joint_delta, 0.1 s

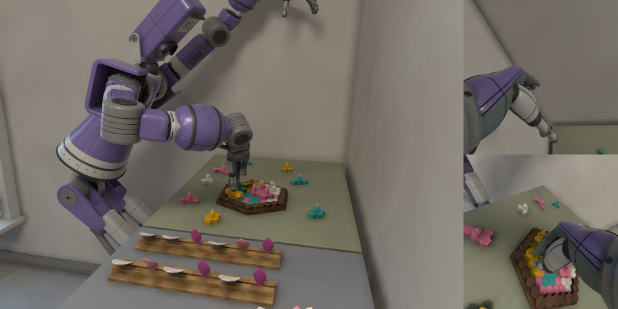R joints 103 74 -82 106 117 -65 -67, 429 -249 864, 0 0 -100, 0 100 0, 7, tips 15 36 125, 24 58 126, 6 59 125, -11 41 60. L joints 157 6 -40 28 42 -98 30, 634 136 1400, 22 -21 -95, -96 -22 -18, 96, tips 15 12 123, 21 -106 124, 4 -106 125, -13 -107 122. Torso joints 369. Base. Camera 508 -1271 1251, -8 96 -27, 100 9 1

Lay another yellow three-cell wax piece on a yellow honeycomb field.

R498500501498503500490493t501506498i500497499m500498499r500500500 L500500500501500500500500
